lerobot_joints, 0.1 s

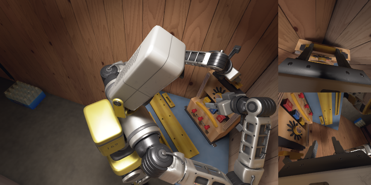R joints 69 42 -31 109 107 -100 -20, 397 -125 434, 4 64 -77, -100 5 -1, 48. L joints 93 0 -63 79 41 -99 -118, 568 -51 462, 74 -4 -67, -4 -100 1, 71. Torso joints 473. Base. Camera -68 -329 1018, 27 55 -79, 89 -45 -1
{"right_j1.pos": 69.4, "right_j2.pos": 42.4, "right_j3.pos": -30.8, "right_j4.pos": 109.5, "right_j5.pos": 106.6, "right_j6.pos": -99.8, "right_j7.pos": -20.1, "right_grip.pos": 43, "left_j1.pos": 92.9, "left_j2.pos": 0.2, "left_j3.pos": -63.0, "left_j4.pos": 79.2, "left_j5.pos": 41.2, "left_j6.pos": -98.8, "left_j7.pos": -118.3, "left_grip.pos": 64, "t1.pos": 472.7, "forward.pos": 0.0, "left.pos": 0.0, "turn_left.pos": 0.0}

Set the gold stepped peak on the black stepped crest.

{"right_j1.pos": 69.1, "right_j2.pos": 42.7, "right_j3.pos": -30.7, "right_j4.pos": 109.8, "right_j5.pos": 106.9, "right_j6.pos": -99.9, "right_j7.pos": -20.0, "right_grip.pos": 43, "left_j1.pos": 93.2, "left_j2.pos": -2.1, "left_j3.pos": -63.9, "left_j4.pos": 74.3, "left_j5.pos": 40.2, "left_j6.pos": -95.7, "left_j7.pos": -119.5, "left_grip.pos": 55, "t1.pos": 472.7, "forward.pos": 0.2, "left.pos": 0.0, "turn_left.pos": 0.0}
